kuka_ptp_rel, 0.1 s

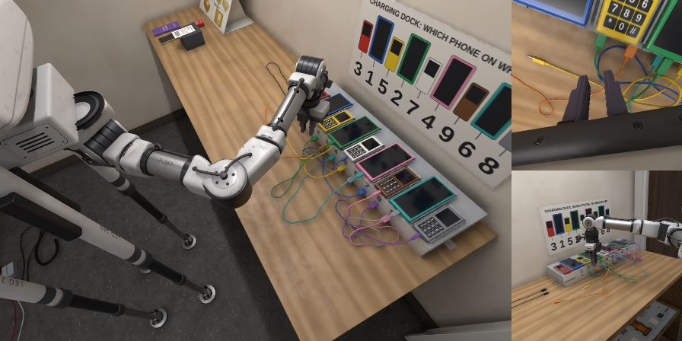R joints 55 86 -82 90 86 -98 2, 791 -101 97, 1 0 -100, 53 -85 0, 19. Torso joints 610. Base. Camera 458 -583 737, 15 55 -82, 89 -44 -13

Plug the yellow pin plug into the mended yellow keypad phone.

PTP_REL {A1 -0.56, A2 0.43, A3 -0.60, A4 2.07, A5 0.63, A6 0.47, A7 -6.43}
SET_torso({t1 -4.7})
